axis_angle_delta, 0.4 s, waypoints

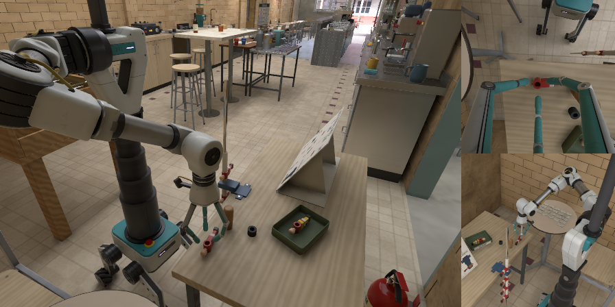R 516 -132 59, 0 0 -100, 31 95 0, 43, tips 0 -28 199, 24 14 200, -24 14 199. Base. Camera 871 -548 661, -48 72 -50, 83 56 2

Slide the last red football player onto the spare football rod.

position: 0.0 0.0 -3.9; rotation: 0.00 0.03 1.00 9.6; gripper: 4.3; thumb: 0.0 -0.1 0.0; index: 0.0 0.0 0.0; middle: 0.0 0.0 0.0
base: 0.0 0.0 0.0
